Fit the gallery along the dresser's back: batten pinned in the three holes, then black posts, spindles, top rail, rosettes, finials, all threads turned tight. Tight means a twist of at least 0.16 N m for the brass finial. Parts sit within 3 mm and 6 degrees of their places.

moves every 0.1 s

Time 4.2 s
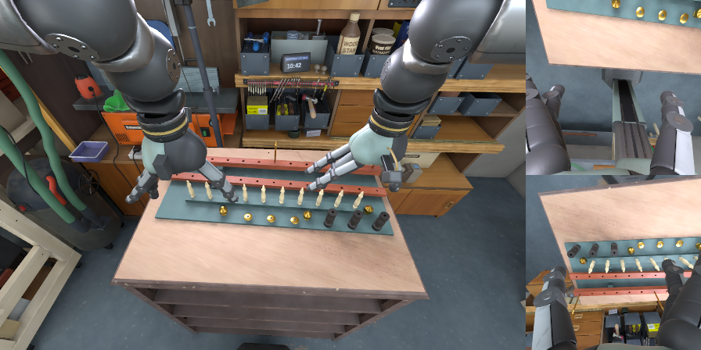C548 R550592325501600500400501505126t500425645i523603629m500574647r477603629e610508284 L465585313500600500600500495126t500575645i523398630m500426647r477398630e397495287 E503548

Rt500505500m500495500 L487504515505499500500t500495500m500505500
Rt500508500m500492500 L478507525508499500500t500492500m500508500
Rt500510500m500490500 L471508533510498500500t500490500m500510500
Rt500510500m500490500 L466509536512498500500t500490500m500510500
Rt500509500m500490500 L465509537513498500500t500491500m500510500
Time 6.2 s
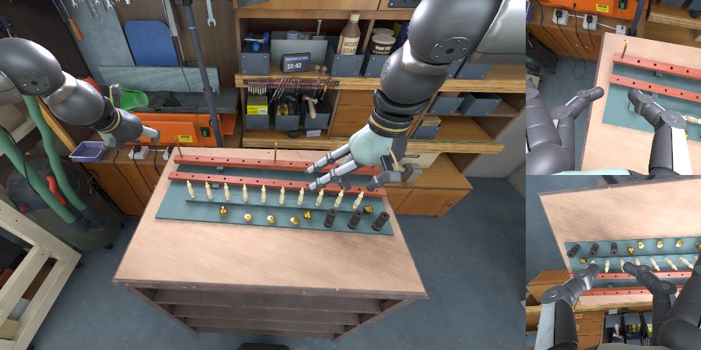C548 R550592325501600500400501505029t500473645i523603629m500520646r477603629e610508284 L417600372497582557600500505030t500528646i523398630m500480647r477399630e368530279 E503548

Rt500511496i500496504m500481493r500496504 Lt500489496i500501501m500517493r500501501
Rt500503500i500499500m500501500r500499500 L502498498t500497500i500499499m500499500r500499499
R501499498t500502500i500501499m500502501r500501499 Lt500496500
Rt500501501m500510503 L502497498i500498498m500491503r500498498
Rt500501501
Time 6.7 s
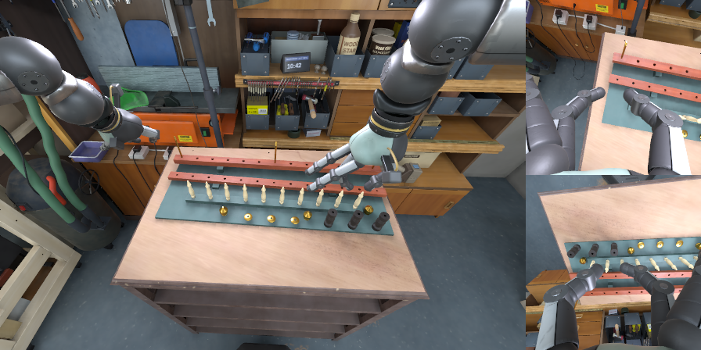C548 R550592325501600500400501505022t500478644i523603629m500518646r477603629e610508284 L417600372497582557600500505024t500523644i523399631m500481647r477399631e368529279 E503548

hold
Li500497497r500497497
hold
R502499499
R504498500
R507497500501500499500
R510497501502499499500
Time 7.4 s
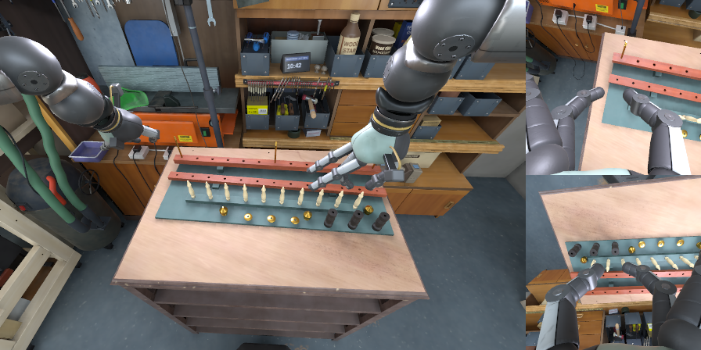C548 R551592326501600500400501505024t500478645i523603629m500520646r477603629e610507283 L417600372497582557600500505024t500522644i523399631m500480647r477399631e368529279 E503548

R513496502502499499500e503495492
R516495503502499499500e503494490
R518494504503499499500e504494490
R520494504503499498500e505494489
R522493504503499498500e505494488
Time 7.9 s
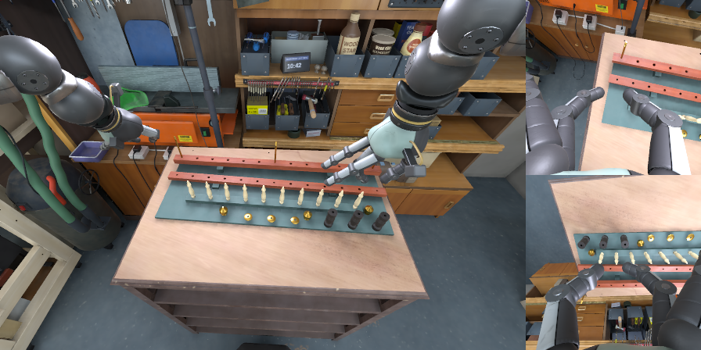C548 R560589328503600505400503503024t500478645i523603629m500520646r477603629e613504277 L417599372497582557600500505024t500522644i523399631m500480647r477399631e368529279 E503548

R525492504504498498500e507494485
R527491503504498498500e508493483
R530490502504498498500e508494481
R532490502504498498500e508495480
R533490501504498497500e509496479
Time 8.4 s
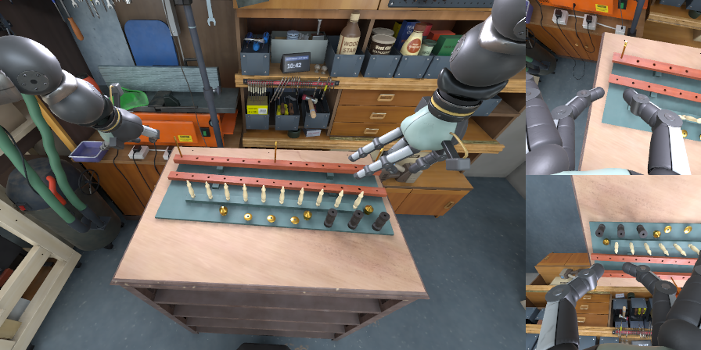C548 R575584331506599512400506500024t500478645i523603629m500520646r477603629e618501266 L417599372497582557600500505024t500522644i523399631m500480647r477399631e368529279 E503548

R534490500505498497500e509496478
R535490499505497498500e510497476
R535491497504496498500e510499475
R536492495504497498500e510501475
R536493494504497499500e511503474
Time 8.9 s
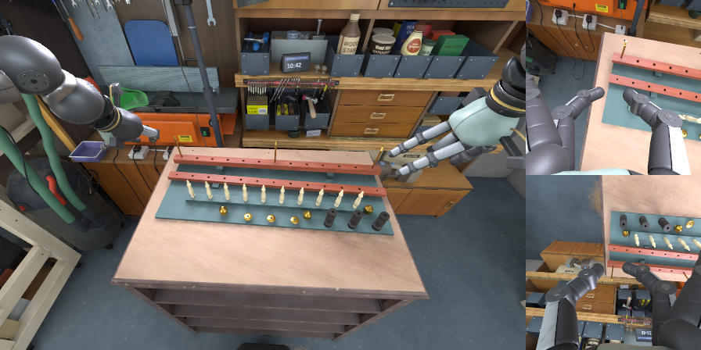C548 R594579330509598520401510495024t500478645i523603629m500520646r477603629e625501252 L417599372497582557600500505024t500522644i523399631m500480647r477399631e368529279 E503548

R536494493504496499500e511505473
R535496492504495499500e511507473
R532498491504494499500e512510474
R531501490504494499500e512512475
R529504490504493499500e512515475
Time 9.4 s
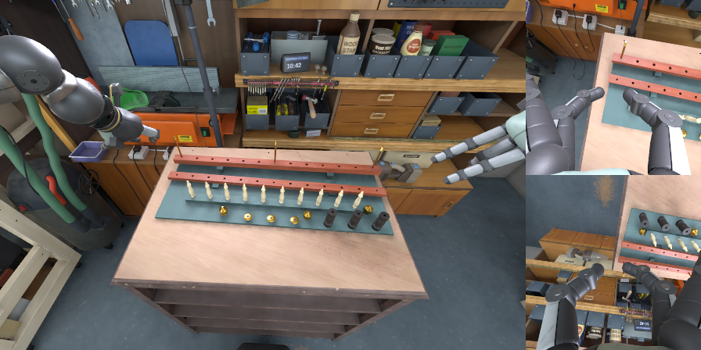C548 R612578327507596528402511485024t500478645i523603629m500520646r477603629e632507236 L417599372497582557600500505024t500522644i523399631m500480647r477399631e368529280 E503548

R526506491504492500500e511516477
R522509491504491500500e510518479
R518511492504490500500e510521481
R515514494504490500500e510523485
R511516496505489500500e510525487
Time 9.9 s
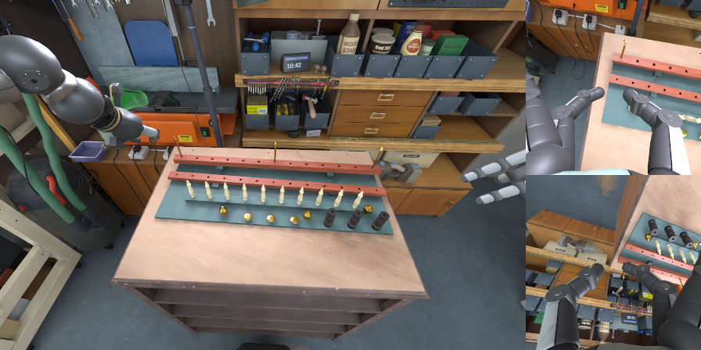C548 R624584323500593536406512469024t500478645i523603629m500520646r477603629e638518224 L417599372497582557600500505024t500522644i523399631m500480647r477399631e368529280 E503548

R506518498505487500500e510527489
R501519500505486500500e509529493
R497519502505485500500e507527498
R492519505505484499500e507528502
R488519508505483498500e507529507
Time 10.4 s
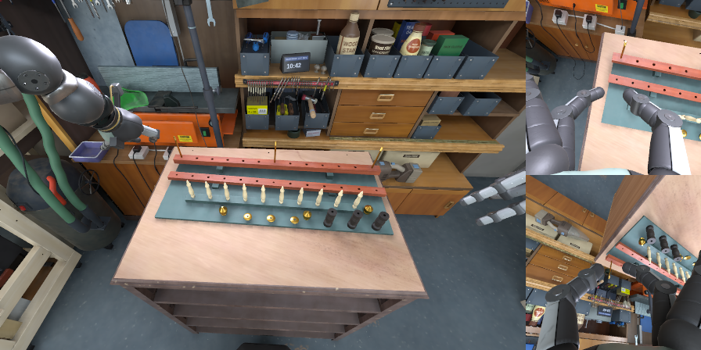C548 R624594325489589544418516446024t500478645i523603629m500520646r477603629e642533220 L417599372497582557600500505024t500522644i523399631m500480647r477399631e368529280 E503548

R485518510506482498500e506529509
R481517512506481497500e506529511
R478515514507480496500e504525515
R476514515507480496500e503522517
R474511516507480495500e502518521
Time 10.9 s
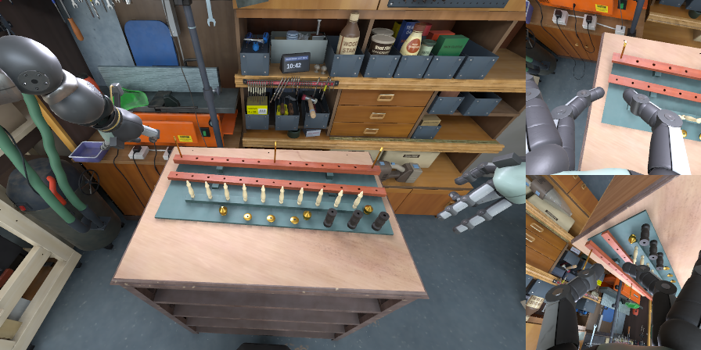C548 R613604333477585547443528422024t500478645i523603629m500520646r477603629e644547226 L417599372497582557600500505024t500522644i523399631m500480647r477399631e368529280 E503548

R472510516507479493500e501516523
R471508516507479492500e500514524
R472507516507479492500e500512524
R473505515508479491500e498506524 Le502498502
R474504515508478489500e497502525 Le502499502
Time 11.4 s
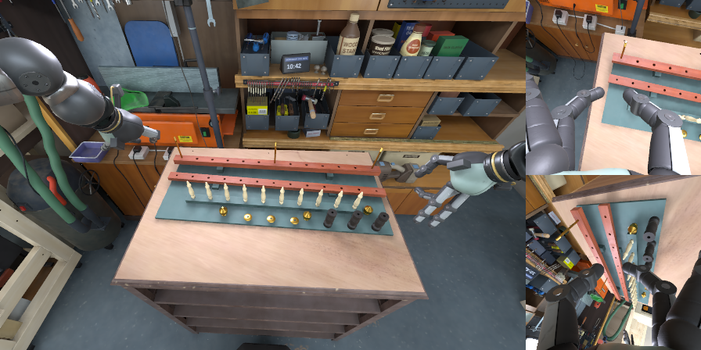C548 R599609342470583548482544412024t500478645i523603629m500520646r477603629e645554238 L417600372497582557600500505024t500522644i523399631m500480647r477399631e368529280 E503548

R474502515508478488500e497500526
R477502513508479487500e496496525 Le501500501
R480502511507480486500e495493523
R484500511507481486500e495492522
R486500510507481485500e494489521
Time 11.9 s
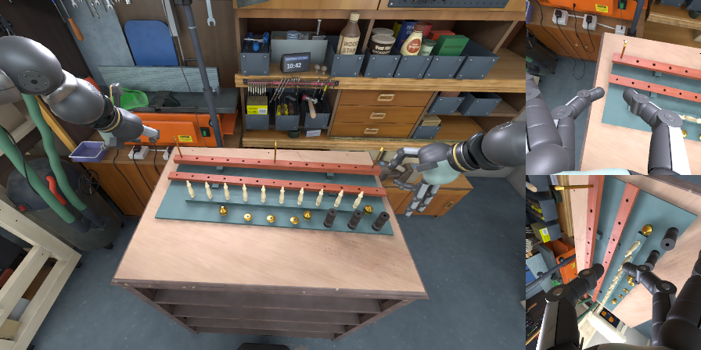C548 R587610350472583548529555422024t500478645i523603629m500520646r477603629e642551251 L417599372497582557600500505024t500522644i523399631m500480647r477399631e368529279 E503548

R490499509506482485500e494487520
R492497508506483485500e493485519
R495497507506484485500e493483516
R498496507505485485500e493484515
R501495507505486485500e493483513
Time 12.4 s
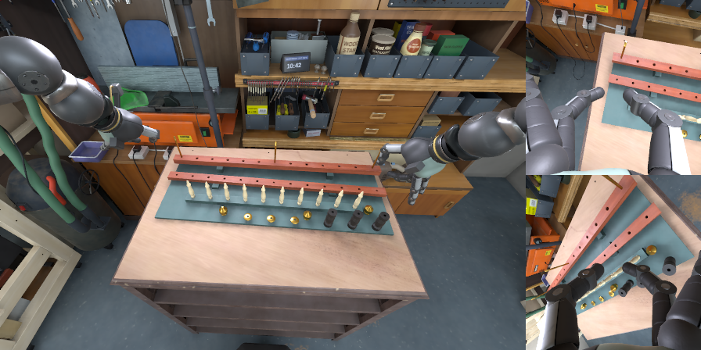C548 R584609355481585549566548443024t500478645i523603629m500520646r477603629e639543259 L417599372497582557600500505024t500522644i523399631m500480647r477399631e368529279 E503548

R503494506505486485500e492482512
R505494505504488485500e492482511
R506494504503489486500e493483509
R508493504503490486500e493482507
R509492504503491487500e493483506
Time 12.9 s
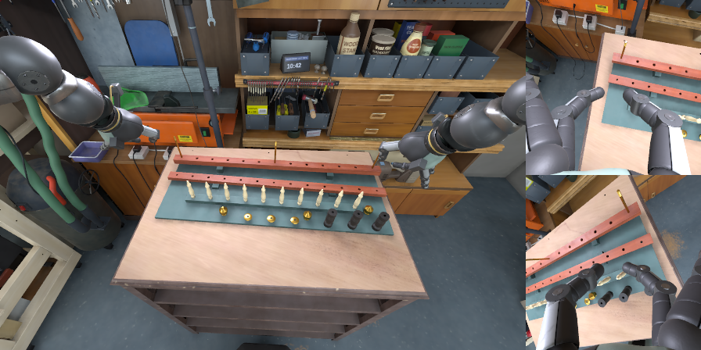C548 R587607359493585552588530464024t500478645i523603629m500520646r477603629e636533263 L417599372497582557600500505024t500522644i523399631m500480647r477399631e368529279 E503548

R509492504503492488500e494484504
R510492503503493489500e494485503
R510492502502494490500e494487503
R509492501501494490500e495489503
R509493501501495491500e495488502
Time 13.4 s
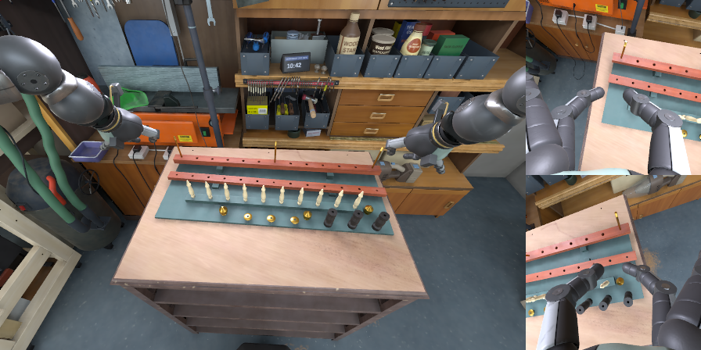C548 R592603361502584555596513476024t500478645i523603629m500520646r477603629e634526264 L417599372497582557600500505024t500522644i523399631m500480647r477399631e368529279 E503548

R509494501501496493500e495489502
R507494501501497494500e496491501
R506495500501498495500e497493501
R505496499501498496500e497495502
R503497499
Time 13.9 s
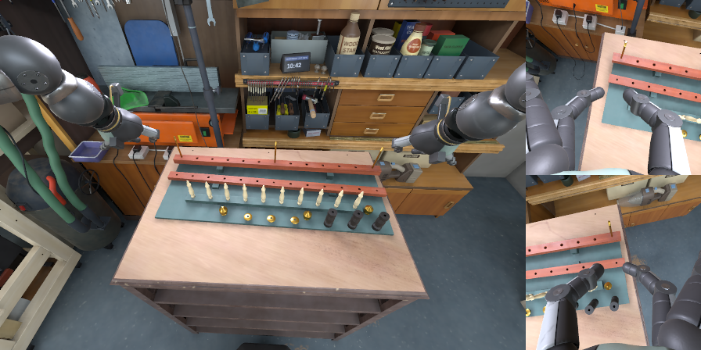C548 R596600362509582556599501483024t500478645i523603629m500520646r477603629e632522263 L417599372497582557600500505024t500522644i523399631m500480647r477399631e368529279 E503548

R501498499500499499500
R501499499
hold
hold
R500500499501501500500 L500501499
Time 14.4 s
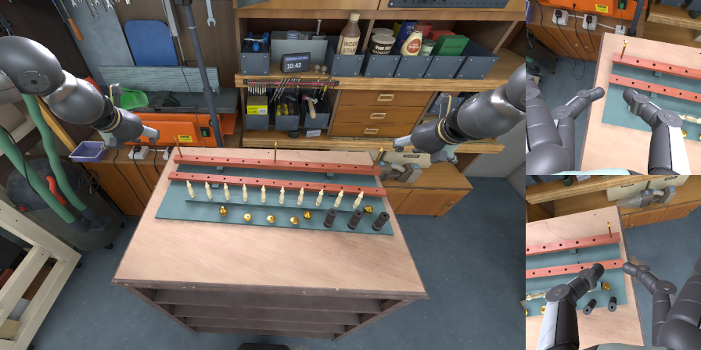C548 R597600362509582557599500484024t500478645i523603629m500520646r477603629e632521263 L417600372497582557600500505024t500522644i523399631m500480647r477399631e368529279 E503548

R499506503503502499500e500506506 L502506504503499500500
R498513508506502498500e501515510 L504513511507498500500
R498522516511504497500e502524514 L507523520511498501500
R498530522515506497500e501532519 L510530528514497502500
R498534526517507497500e499538521 L512534532516497501500e510524524
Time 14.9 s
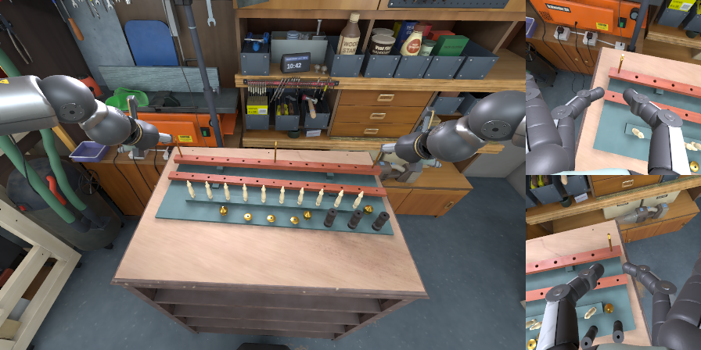C548 R596611371517570569597499476024t500478645i523603629m500520646r477603629e633531269 L421610383493571570600501509024t500522644i523399631m500480647r477399631e371533285 E503548

R498536527517506497500e498542521 L512537533517497501500e510533524
R500534525513504497500e496537518 L507536530513497501500
R503529522508503498500e492524517 L502531527509498500500
R504521517e492515514 L500524520
R503512510e494506511 L499515512502500500500
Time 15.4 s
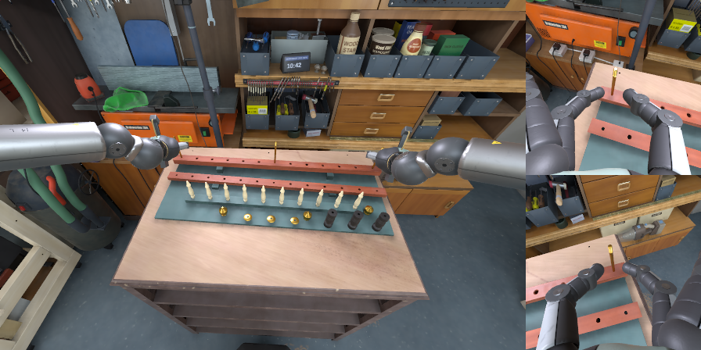C548 R598626383525558578595500470024t500478645i523603629m500520646r477603629e630546278 L423627397490558581599500513024t500522644i523399631m500480647r477399631e377545295 E503548

R501505504e496503506 L499506505
L500500501
hold
hold
hold
hold
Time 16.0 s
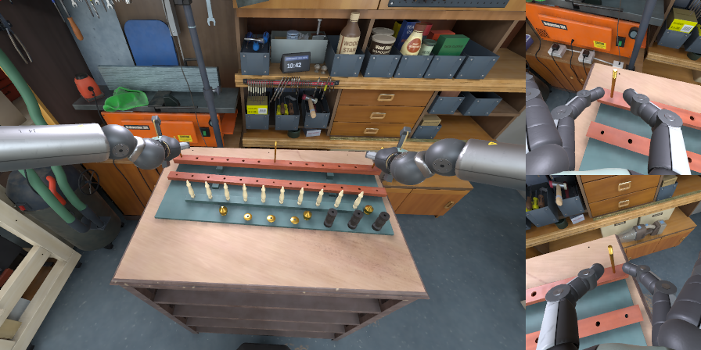C548 R598627384524557578595500470024t500478645i523603629m500520646r477603629e630547279 L423628398490558581599500513024t500522644i523399631m500480647r477399631e378546297 E503548

L499500499
R499499499 L498500499
hold
hold
hold
R501502503 L500501502
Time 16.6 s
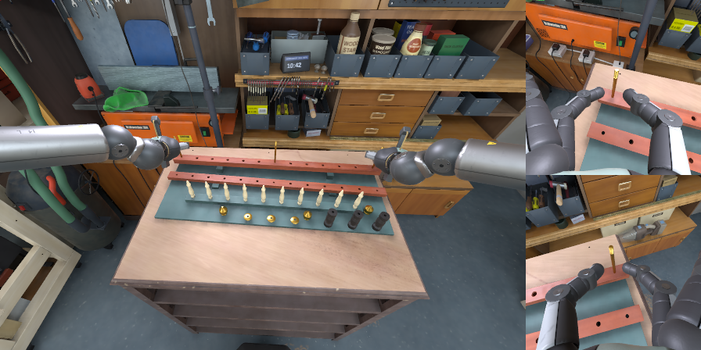C548 R597627384524557578595500470024t500478645i523603629m500520646r477603629e630547279 L423628398490558581599500513024t500522644i523399631m500480647r477399631e378546297 E503548

R503504506 L499503506
R503505508 L499505509
R502505508 L499505509
R502505507 L500505507
R502504506 L499504506
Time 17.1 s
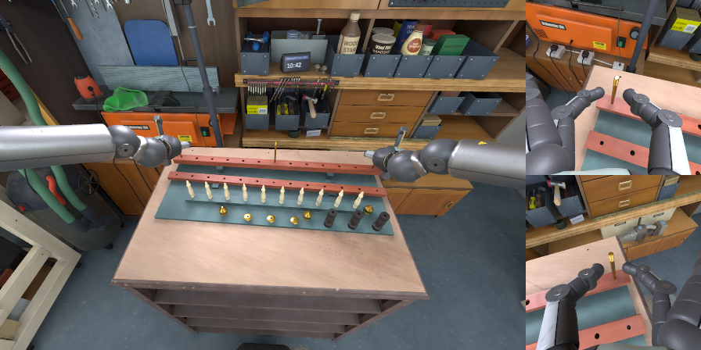C548 R599630388524558578595500470024t500478645i523603629m500520646r477603629e628548282 L422631403490558581599500513024t500522644i523399631m500480647r477399631e380548299 E503548

R501502503
L500499500
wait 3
Rt500502500m500499500 Li500498498m500502500r500498498
Rt500505500m500496500 Lt500496500m500505500
R500499498t500505500
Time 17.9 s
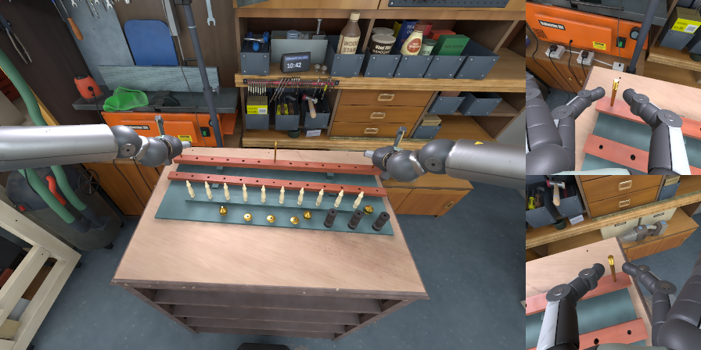C548 R599631390524558578595500470023t500479645i523603629m500519646r477603629e627549283 L422632404490558581599500513023t500522644i523400631m500481647r477400631e381548300 E503548

Rt500505500m500496500 L500499499m500505500
Rt500505500m500496500 Lt500496501m500505500
Rt500505500m500496500 Lt500496501m500505500
Rt500505500m500496500 Lt500496500m500505500
Rt500505500m500496500 Lt500495500m500505500
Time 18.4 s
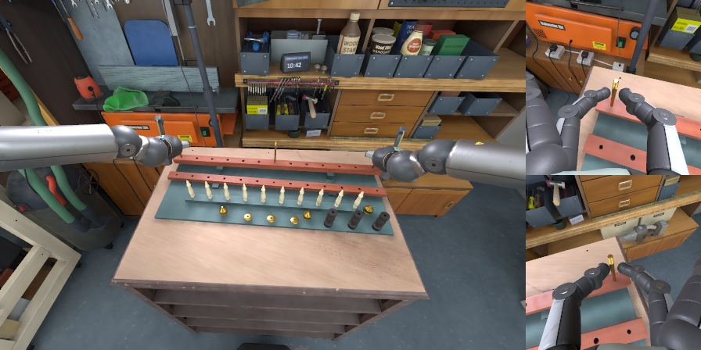C548 R599631389524558578595500470008t500487645i523603629m500513646r477603629e627549282 L422632404490558581599500513009t500516645i523400632m500489647r477400632e381548300 E503548

R500499499t500505500m500496500 Lt500495500m500505500
Rt500499500m500496500 Lt500495500m500505500
Rm500496500 Lt500499500m500501500
Rt500504499i500499501m500497499r500499501 Lt500497498i500498498m500506497r500498498
Rt500508497i500495504m500493496r500495504 Lt500494497i500501501m500511494r500501501
